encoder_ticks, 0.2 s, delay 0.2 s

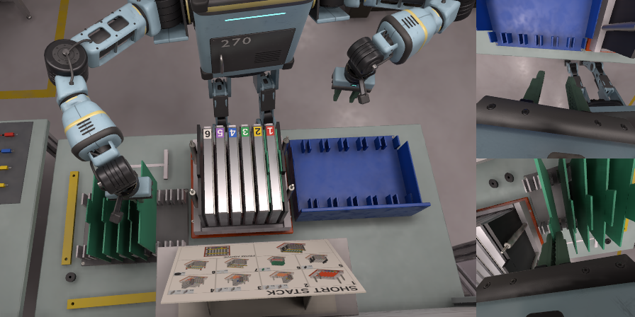R joints 121 51 -120 80 106 -80 29, 516 -398 1075, 0 1 -100, -10 -99 -1, 3. L joints 129 62 -112 136 103 -84 55, 300 252 1100, 0 0 -100, -27 -96 0, 39. Torso joints 512. Base. Camera 845 -177 2119, -36 7 -93, 16 99 1
3424,2633,682,2958,3259,1134,2383,3,3515,2749,773,3599,3219,1096,2679,39,512,0,0,2048

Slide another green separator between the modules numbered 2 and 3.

3543,2660,708,2999,3292,1007,2406,0,3512,2748,771,3597,3218,1098,2679,39,513,0,0,2048
